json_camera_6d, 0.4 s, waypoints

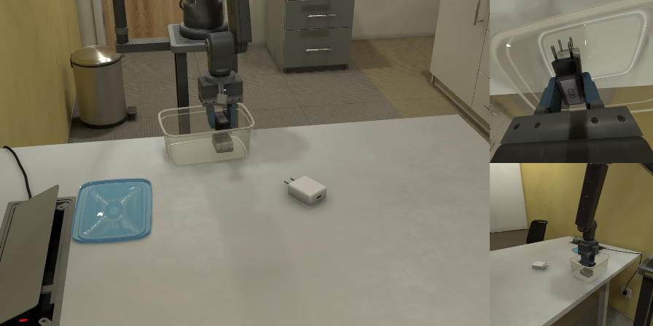R -56 -103 1486, 1 87 50, -97 13 -21, 36. Camera 721, 0 -87 -50
{"arm": {"position": [-0.056, -0.103, 1.486], "rotation": [0.250, 0.481, -0.841, -0.968, 0.129, -0.214], "gripper": 0.036}}

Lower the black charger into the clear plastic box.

{"arm": {"position": [-0.056, -0.080, 1.498], "rotation": [0.249, 0.479, -0.842, -0.968, 0.129, -0.213], "gripper": 0.049}}
